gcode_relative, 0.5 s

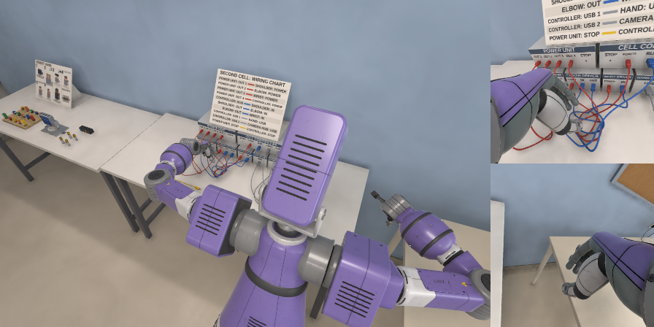R 467 -307 192, 7 6 -100, 78 -62 2, 25, tips 15 27 124, 24 67 125, 7 66 125, -10 41 66. L 530 549 146, 20 -32 -93, -85 -52 0, 25, tips 15 -26 125, 24 -66 125, 6 -66 125, -10 -41 66. Base. Camera -330 -99 1113, 64 34 -69, 45 -89 -3

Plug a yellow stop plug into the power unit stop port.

T1 G91 G1 X0.0 Y0.0 Z0.0 A0.0 B0.0 C0.0 S25.7
T2 G91 G1 X-86.2 Y58.2 Z-39.9 A6.2 B3.3 C-15.9 S25.4
